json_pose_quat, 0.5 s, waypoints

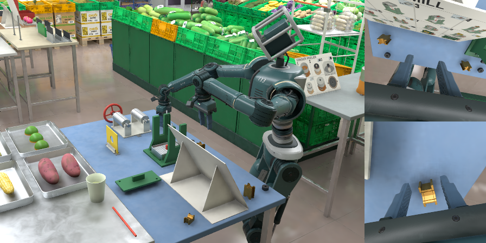R 577 -387 877, 0 0 -100, -45 -89 0, 52. L 394 264 1161, -14 -9 -99, 52 -86 0, 42. Base. Camera 575 1844 1861, -5 -92 -40, -100 4 3
{"right": {"position": [0.577, -0.387, 0.877], "rotation": [0.000, -0.973, 0.231, -0.001], "gripper": 0.052}, "left": {"position": [0.394, 0.264, 1.161], "rotation": [0.023, 0.960, 0.267, -0.082], "gripper": 0.042}, "base": [0.000, 0.000, 0.000]}

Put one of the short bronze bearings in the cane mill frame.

{"right": {"gripper": 0.001}, "left": {"position": [0.395, 0.264, 1.161], "rotation": [0.023, 0.960, 0.267, -0.080]}, "base": [-0.001, 0.000, 0.000]}
